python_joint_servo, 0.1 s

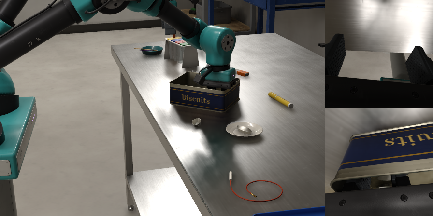R joints -18 60 74 -24 55 158, 744 -47 23, 1 0 -100, -83 56 -1, 29. L joints -1 30 94 -24 59 13, 638 343 172, 0 0 -100, 0 -100 0, 94. Camera 426 -1590 589, 9 93 -35, 99 -10 -2
right.servo_j([-0.320, 1.042, 1.295, -0.413, 0.953, 2.753])
right.gripper.move(0.029)
left.servo_j([-0.013, 0.528, 1.634, -0.411, 1.024, 0.235])
left.gripper.move(0.094)

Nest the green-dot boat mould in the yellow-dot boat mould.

right.servo_j([-0.318, 1.043, 1.298, -0.415, 0.948, 2.754])
